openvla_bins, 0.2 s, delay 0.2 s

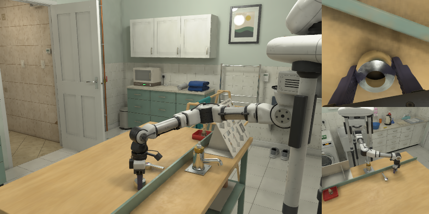R -91 338 1146, 1 98 21, 4 21 -98, 55. Base. Camera 1407, 0 -98 -21

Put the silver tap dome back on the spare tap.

129 108 125 128 127 128 103 128 128 128
